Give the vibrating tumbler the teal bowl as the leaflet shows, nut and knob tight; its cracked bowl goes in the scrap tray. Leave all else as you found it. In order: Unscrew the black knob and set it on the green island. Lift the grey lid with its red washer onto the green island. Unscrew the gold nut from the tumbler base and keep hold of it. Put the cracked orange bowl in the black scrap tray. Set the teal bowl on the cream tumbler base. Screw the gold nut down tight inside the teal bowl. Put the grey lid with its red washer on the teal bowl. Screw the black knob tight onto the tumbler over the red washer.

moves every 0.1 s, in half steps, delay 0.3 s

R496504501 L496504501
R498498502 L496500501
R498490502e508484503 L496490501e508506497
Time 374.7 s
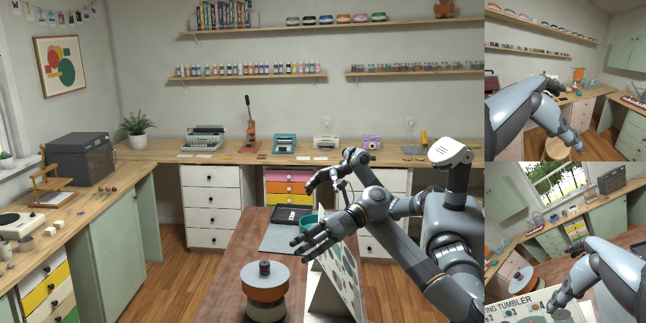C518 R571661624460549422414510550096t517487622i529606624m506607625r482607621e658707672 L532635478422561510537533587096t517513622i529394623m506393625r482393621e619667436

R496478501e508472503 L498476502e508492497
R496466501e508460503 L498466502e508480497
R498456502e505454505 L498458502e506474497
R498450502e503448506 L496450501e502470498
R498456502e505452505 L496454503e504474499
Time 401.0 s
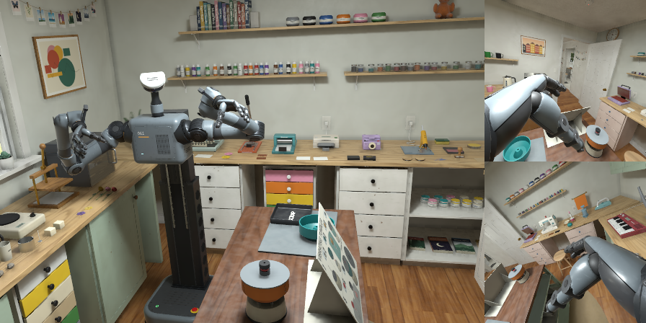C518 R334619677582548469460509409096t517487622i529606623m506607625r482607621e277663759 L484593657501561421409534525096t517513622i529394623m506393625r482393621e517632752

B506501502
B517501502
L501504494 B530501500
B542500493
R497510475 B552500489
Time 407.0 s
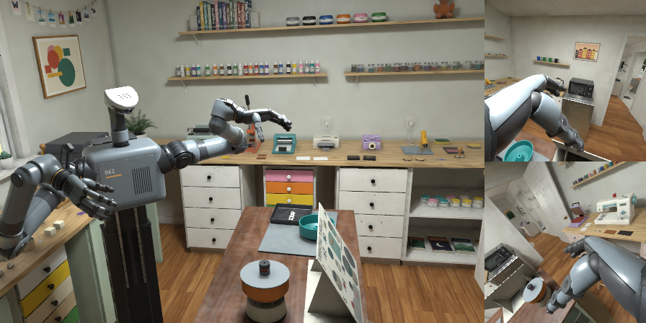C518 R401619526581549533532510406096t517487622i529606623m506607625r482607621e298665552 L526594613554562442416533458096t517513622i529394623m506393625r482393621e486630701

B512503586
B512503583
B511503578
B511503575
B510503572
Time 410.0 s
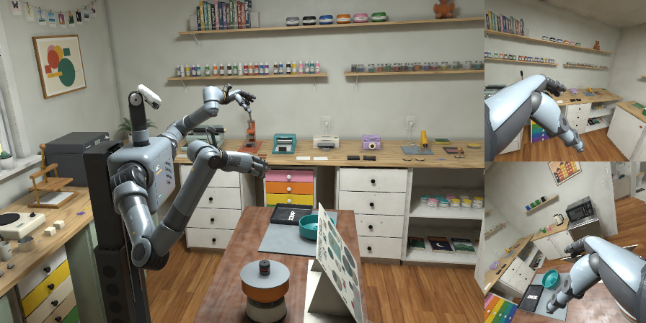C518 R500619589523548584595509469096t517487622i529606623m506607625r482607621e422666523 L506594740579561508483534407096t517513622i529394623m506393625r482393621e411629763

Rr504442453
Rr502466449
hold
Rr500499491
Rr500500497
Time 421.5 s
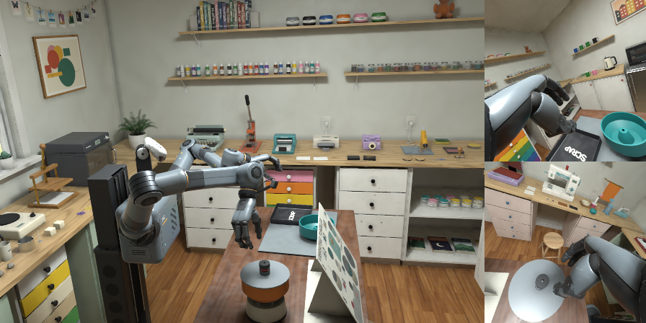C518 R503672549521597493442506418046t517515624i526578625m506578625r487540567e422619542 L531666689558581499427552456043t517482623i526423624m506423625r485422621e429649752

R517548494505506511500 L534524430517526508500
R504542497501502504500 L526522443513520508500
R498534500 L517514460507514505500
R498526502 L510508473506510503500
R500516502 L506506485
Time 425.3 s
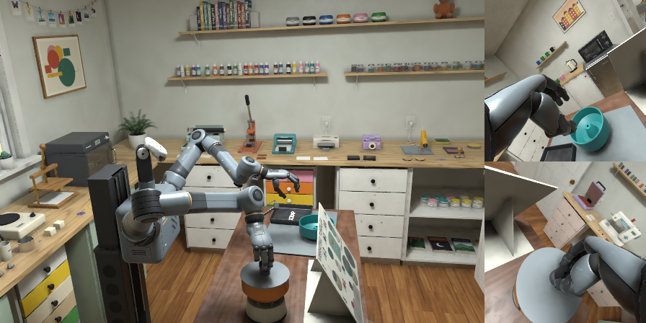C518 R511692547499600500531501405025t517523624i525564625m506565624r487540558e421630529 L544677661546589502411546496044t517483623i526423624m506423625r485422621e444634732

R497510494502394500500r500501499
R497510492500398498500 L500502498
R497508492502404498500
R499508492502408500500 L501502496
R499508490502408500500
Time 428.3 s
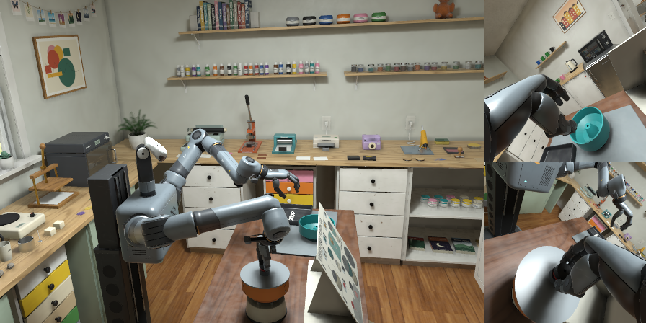C518 R511692547500600500492500600033t517521624i526571626m506571625r486543557e428646522 L544677661545589502411546496044t517483623i526423624m506423625r485422621e444634732

R502502500500604500500t500501500r500499504
R502502502500598500500r500499503
R500502502502594500500
R500502500502594500500
R500502500500598500500
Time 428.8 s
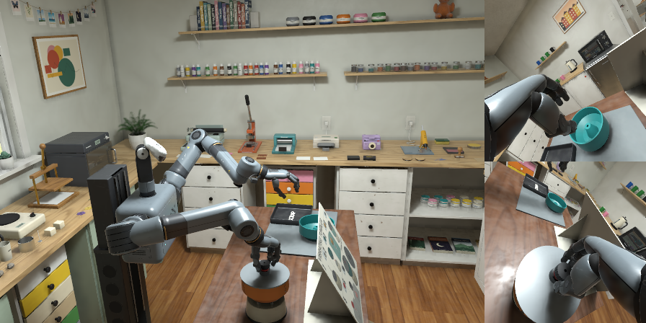C518 R510692547499600499579501561040t517518624i526575625m506575624r487541565e405647515 L543677661546589502411546496044t517483623i526423624m506423625r485422621e444634732

R502504500498604500500e521482509
R502502500498610500500
R502500500498610500500
R502502500500610502500e576452534
R500502500500610502500
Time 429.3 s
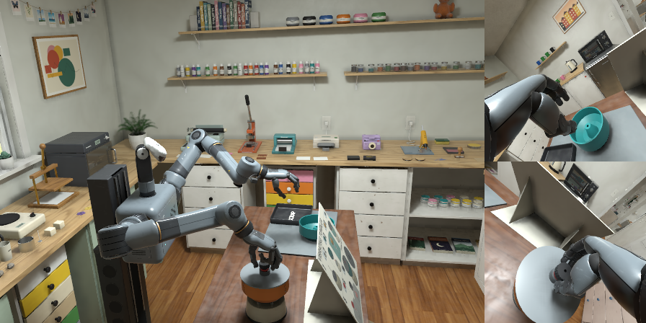C518 R510692547499600501598501478039t517518624i526574625m506575624r487540566e402648515 L543677661546589502411546496044t517483623i526423624m506423625r485422621e444634732

R500500500498610502500e585452556
R500500502497608504500
R500498502499610504500
R500502502499608504500e573468570
R500502502499604504500e562460581
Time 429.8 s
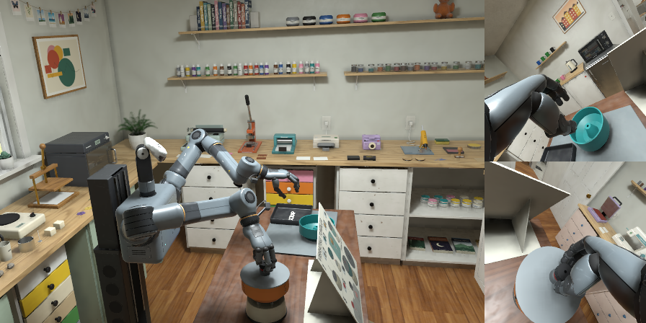C518 R510692547501600502535501406039t517518624i526574625m506575624r487540566e420637524 L543677661546589502411546496044t517483623i526423624m506423625r485422621e444634732

R499498504498588502500e547470569
R499498504500562502500e532484549
R500500502500530502500
hold
hold
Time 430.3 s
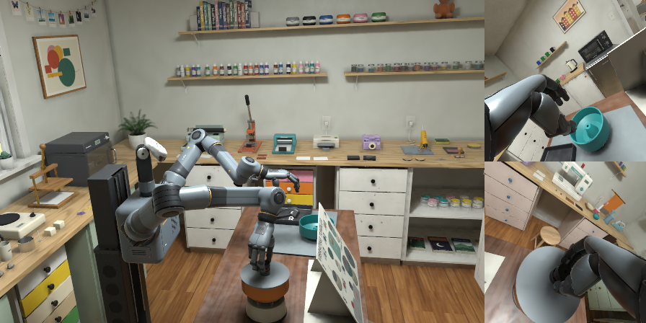C518 R510692547500600501444501417039t517518624i526574625m506575624r487540566e438629542 L544677661546589502411546496044t517483623i526423624m506423625r485422621e444634732

L500502500
Rt500504500i500495500m500496500
Rt500505500m500495500
Ri499494500
Rt500504500i499494500m500495500
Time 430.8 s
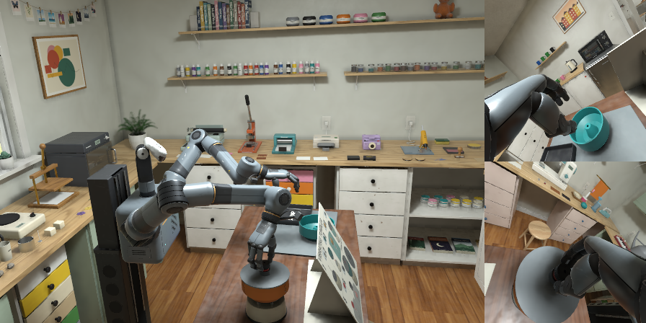C518 R510692547500600500434500425039t517519624i526574625m506575624r487540566e440629545 L543677661546589502411546496044t517483623i526423624m506423625r485422621e444634732

Rt500501500i500499500m500495500
Rt500499500m500495500
Rt500502500i500496499m500499500
Rt500509499i499493499m500498499r500500499
Rt501514497i499491498m500496498r500500497
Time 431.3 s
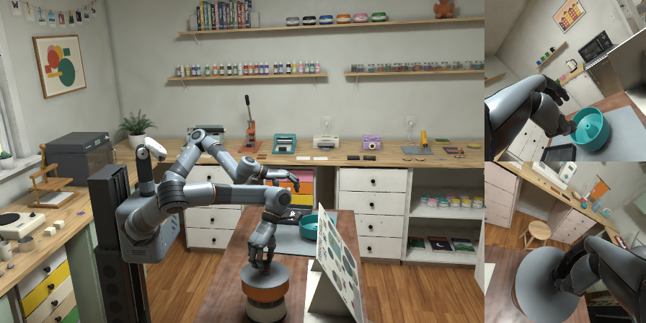C518 R510692547500600500434500425029t517522624i526570625m506567625r487540566e440629545 L543677661546589502411546496044t517483623i526423624m506423625r485422621e444634732

Rm500495498
R500502500500490500500t501514497i499490498m500494498r500500497
R500502500500466500500r500500497
R500504498500438498500
R500504498500414498500t502515496i499490497m500494498r500500497e445492460
R500504498500402498500t502517496i499489497m500493498
R502504500500396498500t503519495i499489497r500501497
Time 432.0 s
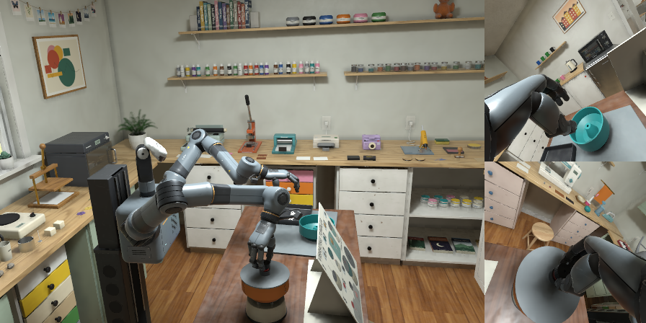C518 R510692547499600500442500418026t517524624i525568625m506566624r487541562e438628544 L544677661546589502411546496044t517483623i526423624m506423625r485422621e444634732

R502506500500396498500
R502506500500396498500r500501498
R502506498500396498500r500501499
R502506498500394498500
R502508498500394500500
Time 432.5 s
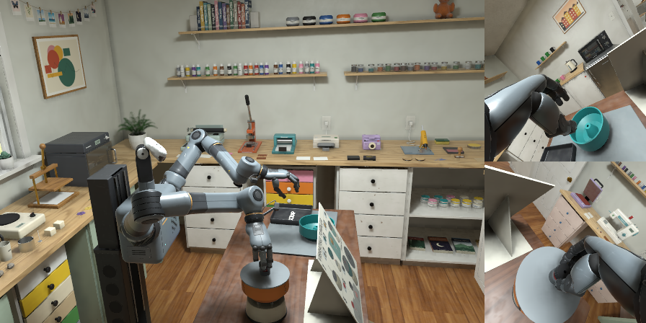C518 R510692547500600501528501404026t516524624i525567625m506566624r487541558e421631529 L543677661546589502411546496044t517483623i526423624m506423625r485422621e444634732

R502508500502396500500
R502508500502398500500
R502508500502402498500
R502508500502408498500
R502508500502410500500
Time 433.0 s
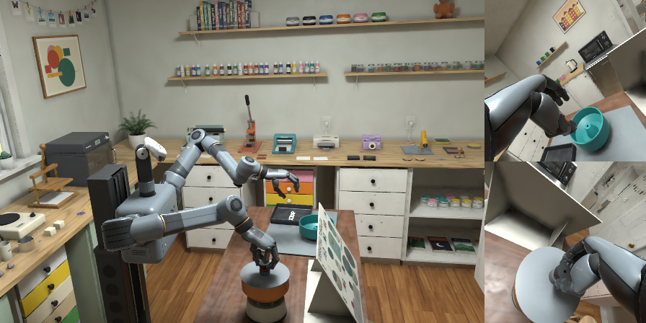C518 R510691547500600500595500470026t517524624i525568625m506566624r487542557e403645516 L543676661546589502411546496044t517483623i526423624m506423625r485422621e444634732

R502506500502408502500
R502506500502404500500
R502506502502398500500
R502504502502396500500
R502504502502396500500
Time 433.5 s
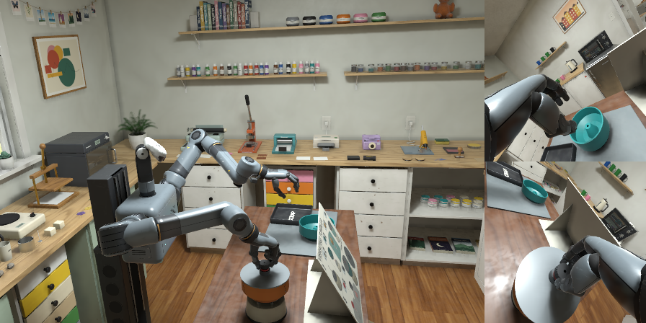C518 R510691547500600499585500553026t517524623i525568625m506566624r487542557e403647515 L543677661546589502411546496044t517483623i526423624m506423625r485422621e444634732

R502504502502394500500
R502504502500394502500
R502504502500404502500
R502504502500422502500
R500504500500452502500e545500528
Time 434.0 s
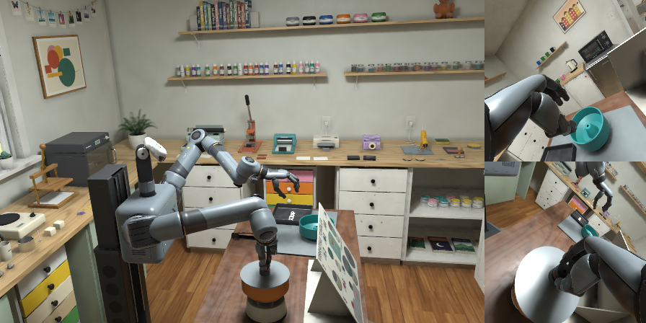C518 R510692547501600500506500600026t517525623i525568625m506566625r487542557e424646521 L543677661546589502411546496044t517483623i526423624m506423625r485422621e444634732

R500504500502480502500t501517496i499487497m500493497r500501499
hold
R502504500500500502500
Rt501516496i499489497
Rt500507499i500495499m500497499
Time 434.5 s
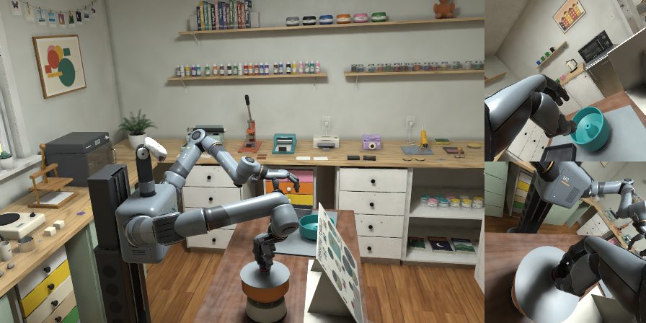C518 R510692548501600501450500586026t518525623i525568625m506566625r486543557e438647528 L544677661546589502411546496044t517483623i526423624m506423625r485422621e444634732

R500504500500504502500t500499500i500500499m500500501
R500504500500514502500t500499500i500501500m500501500
R500504500500528500500t500498500i500502500m500502500
R500502500500556500500t500498500i500502500m500502499
R500502500500586500500t500496500i500504500m500504500e426488464
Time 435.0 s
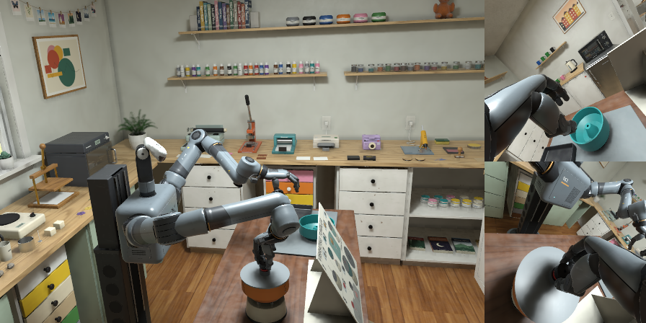C518 R510692548500600500450500587027t517524624i526569625m506567625r486543556e439647528 L543677661546589502411546496044t517483623i526423624m506423625r485422621e444634732

R498500500502604500500t500495500i501505500m500506500r500498504
R498500502502608500500t500497500r500499505
R500502502502608500500t500499500i500501500r500499505e401496471
R502502500502608500500t500501500r500499506
R500502500502606500500
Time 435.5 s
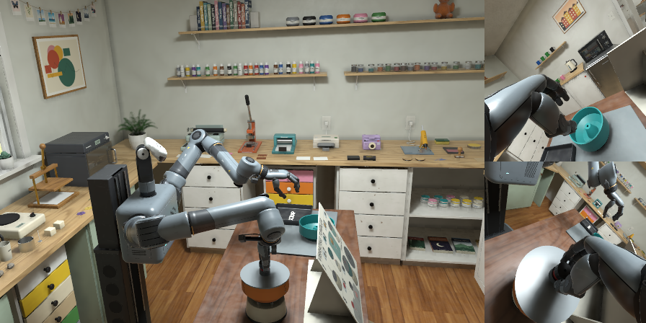C518 R510692547500600500508501600037t517519624i526574625m506571625r486543557e424646521 L544677661546589502411546496044t517483623i526423624m506423625r485422621e444634732

R500502502500600500500r500499504
R502502502500594500500
R502502500500594500500
R502502500498596500500r500500501
R502502502498602500500e517484508
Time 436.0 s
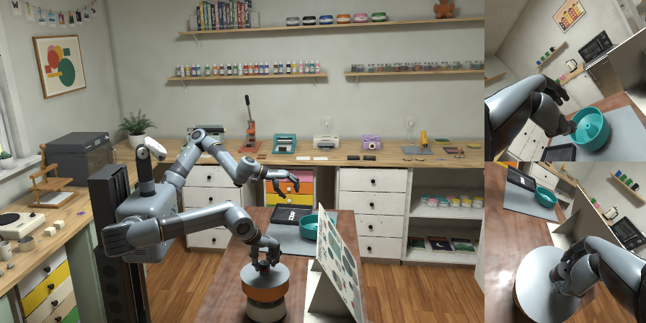C518 R510692547499600500587501550039t517519624i526575625m506574625r487541565e403648515 L543677661546589502411546496044t517483623i526423624m506423625r485422621e444634732

R502502502498608500500
R502498500498610500500
R500500500498608502500
R500500500498608502500e581450543
R500500500498608502500
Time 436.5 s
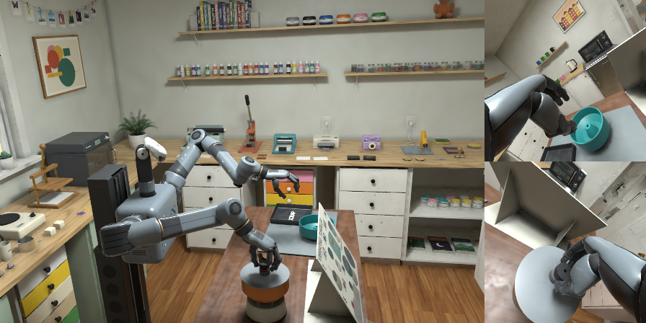C518 R510692547499600501593501462039t517519624i526575625m506574625r487540567e404646515 L543677661546589502411546496044t517483623i526423624m506423625r485422621e444634732

R500498500498610502500e587456560
R500500502497610504500
R502500502499608504500e577468571
R501502504499604504500e566464579
R499498504499590504500e550468575
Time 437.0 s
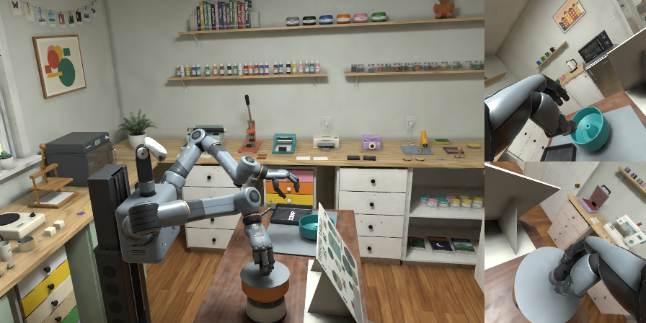C518 R510692547501600502518502402039t517518624i526575625m506574625r487540567e424636526 L543677661546589502411546496044t517483623i526423624m506423625r485422621e444634732

R499498504500568502500e534476561
R500498502500536500500
hold
hold
R500502500500500502500
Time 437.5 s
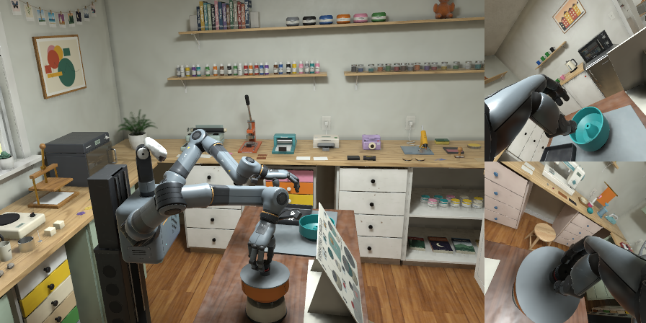C518 R510692547500600501437501422039t517519624i526575625m506574625r487540567e439628544 L544677661546589502411546496044t517483623i526423624m506423625r485422621e444634732

hold
hold
Rt500504500i499495499m500496500
Rt500505500i499493499m500495500
Rt500505500m500495500
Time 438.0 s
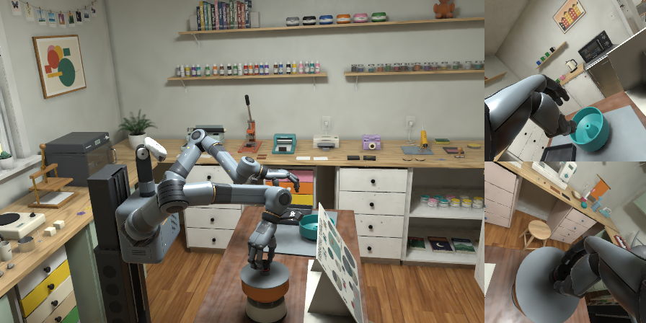C518 R510692547500600501433500425039t517519624i526575625m506574625r487540567e440628546 L544677661546589502411546496044t517483623i526423624m506423625r485422621e444634732

Rt500501500i500496500m500495500
Rt500499500i500496500m500495500
Rt500501500i500501500m500499500
Rt501508499i500498500m500498499r500500499
Rt501516497i500495499m500495498r500500497
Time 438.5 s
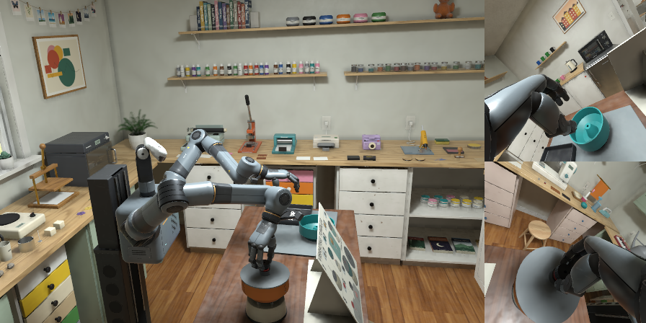C518 R510692547500600501434500425030t517522624i526569624m506569625r487540567e440628546 L544677661546589502411546496044t517483623i526423624m506423625r485422621e444634732

R500504502498494500500t502519495i499492498m500493497
R500504500498470500500m500492497r500500497
R498502498500444498500t501518496i499491498m500490497r500500497
R498504498500418498500t501517496r500500497e446488463
R500504498500402498500r500500497
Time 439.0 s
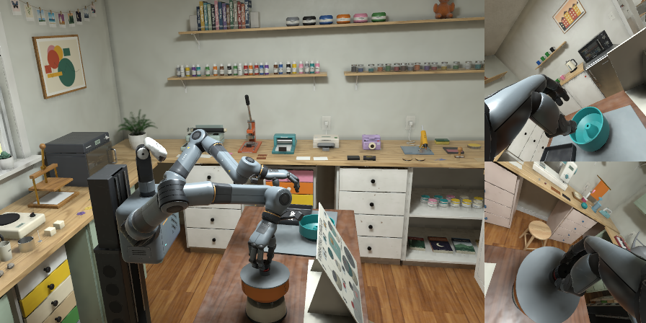C518 R510692547500600500435500424027t517524624i525568625m506568625r487540564e440628545 L544677661546589502411546496044t517483623i526423624m506423625r485422621e444634732

R500504498500396498500m500492497r500500497
R500506498500394498500
R500506498500396498500r500501497
R500506498500396498500
R500506498500396498500
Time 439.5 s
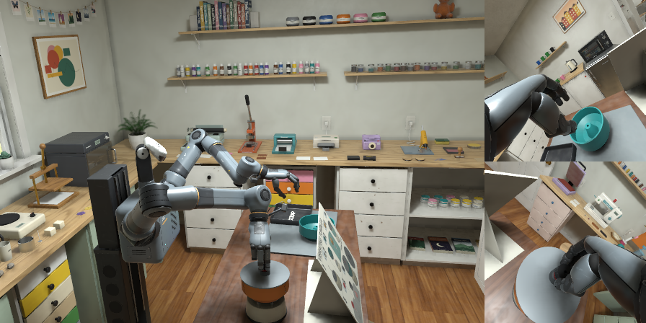C518 R510692547500600501504501400026t517524624i525567625m506567625r487540560e426628534 L543677661546589502411546496044t517483623i526423624m506423625r485422621e444634732

R502508498500394500500t500518495r500501499
R502508498500392500500
R500508498502394498500
R501508496502398498500
R502508498502404498500
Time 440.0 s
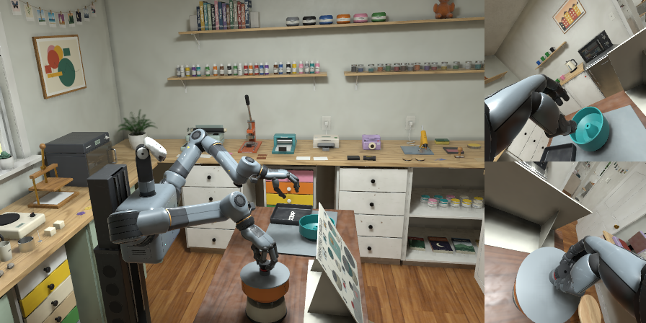C518 R510691547499600500585501447026t517524624i525567625m506567624r487542557e406641518 L543677661546589502411546496044t517483623i526423624m506423625r485422621e444634732

R502506498502406498500
R502506498500408498500
R502506498500404498500
R502504498502398500500
R502504498502394500500
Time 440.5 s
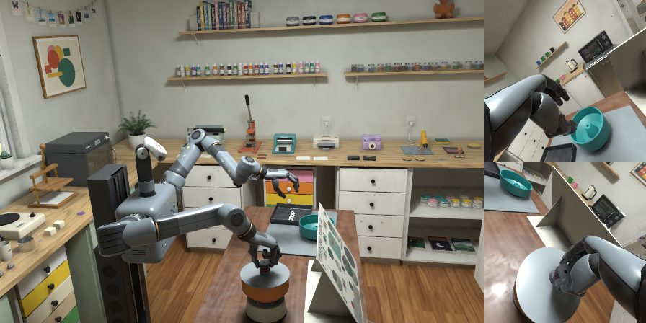C518 R510691548500600500593500536026t517524623i525567625m506567624r486542556e401647515 L543676661546589502411546496044t517483623i526423624m506423625r485422621e444634732

R504504501502392500500
R502504500500392500500
R502502500500394498500
R502502500500404500500
R504502503500422500500e571506540
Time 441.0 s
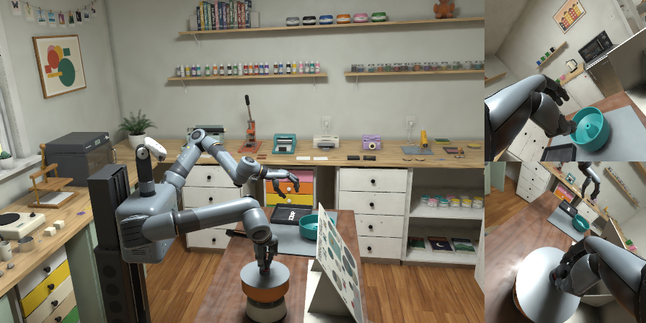C518 R510692547500600500526500597026t517524623i525567625m506567625r486542556e419644519 L543677661546589502411546496044t517483623i526423624m506423625r485422621e444634732

R502502502500448500500
R502502502500476502500
hold
hold
R502502502500502500500t500512498i500494498m500493498
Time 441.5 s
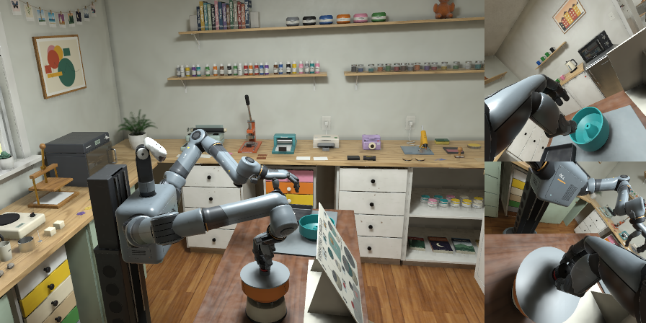C518 R510692547501600501452500588026t517524623i525567625m506567625r486542556e437647528 L543677661546589502411546496044t517483623i526423624m506423625r485422621e444634732

R502502502500506500500t500504500i500498500m500498500
R502502502500518500500t500499500i500501500m500501500
R502504502500536500500t500499500i500501500m500501500
R502504500500566500500t500499500i500502500m500502500e445488472
R502504500502592500500t500498500i500502500m500503500
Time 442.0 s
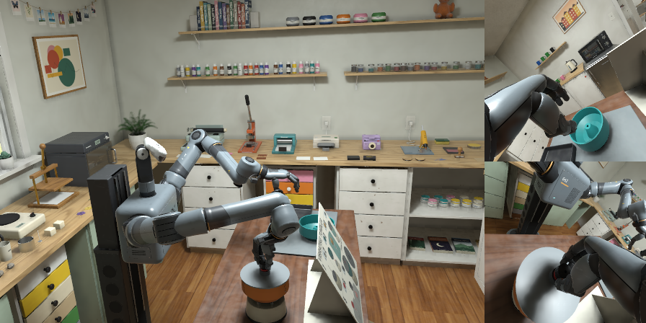C518 R510692547500600500451500587027t517524624i525568625m506568625r486542556e438647528 L543677661546589502411546496044t517483623i526423624m506423625r485422621e444634732

R500502500502606500500t500496500i501506500m500506500r500499502
R498502500502608502500i500505500r500499505e400494466
R498502500502608502500r500500506
R500504500500608500500t501500500r500499506
R502504500500604500500t500501500r500499505
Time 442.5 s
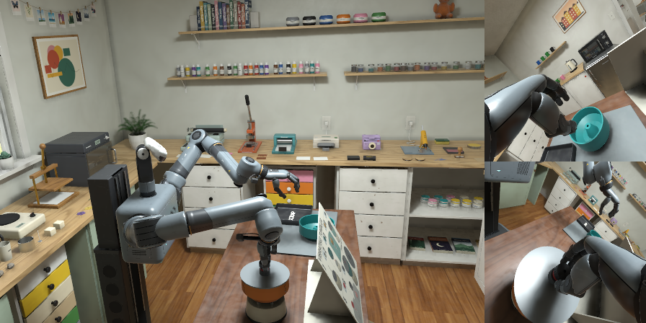C518 R511692548500600500514500599035t516520624i526572625m506572625r487542557e422646520 L544677661546589502411546496044t517483623i526423624m506423625r485422621e444634732

R502502500500598500500t500501500i500499500r500499504
R500502500500596500500
R500504500500594500500
R500504500498598500500e499490504
R502504498498604500500
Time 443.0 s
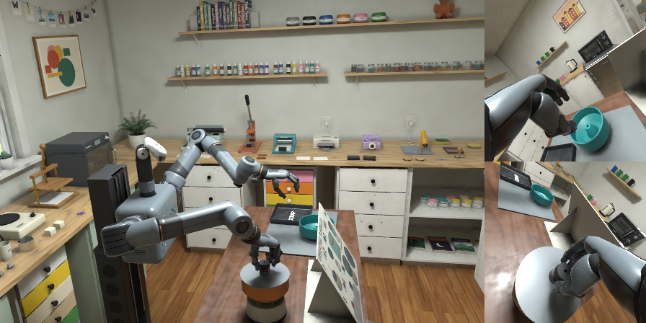C518 R510692547499600500589501545039t517519624i526575625m506575625r487540566e402648515 L543677661546589502411546496044t517483623i526423624m506423625r485422621e444634732

R502500500498608500500
R500502500498608502500
R500500498498608502500e576450538
R502500498498608502500
R500500500497610504500
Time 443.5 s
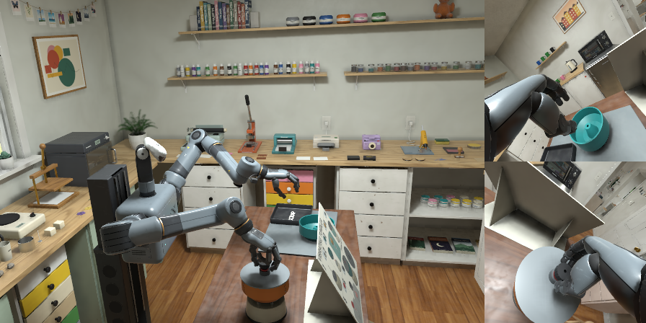C518 R510692547500600502590501457039t517519624i526574625m506575625r487540567e404645516 L543677661546589502411546496044t517483623i526423624m506423625r485422621e444634732

R500500502497608504500e585460562
R500502502497608504500
R500502502497608504500e575470571
R498502502499602504500e563474571
R500498502500584502500e546476565
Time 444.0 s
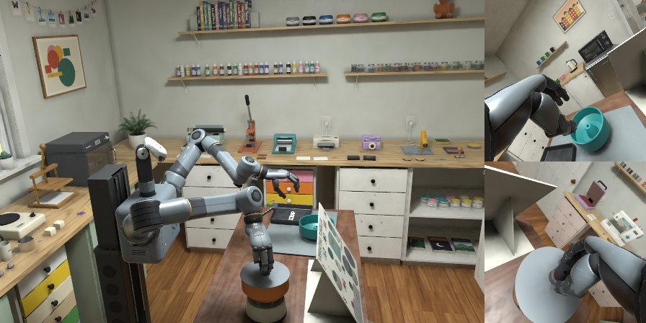C518 R510692547500600502513502401039t517519624i526574625m506575625r487540567e425634528 L544677661546589502411546496044t517483623i526423624m506423625r485422621e444634732

R500498502500558502500
R500498502500528502500
hold
hold
hold
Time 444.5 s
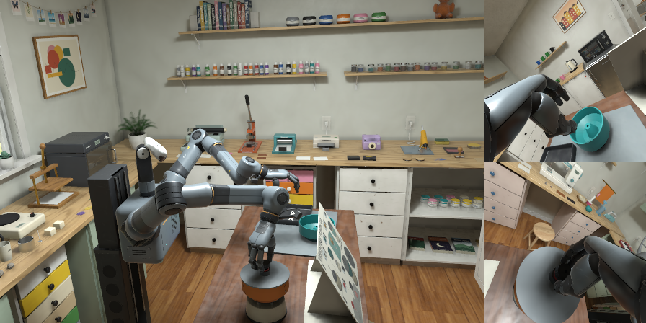C518 R510692547501600501436501423039t517519624i526574625m506575625r487540567e439629544 L544677661546589502411546496044t517483623i526423624m506423625r485422621e444634732

Rt500505500i499494500m500494500
hold
Rt500505500i499494500m500494500
Rt501500500i499493500m500494500
Rt500499500i500498500m500494500
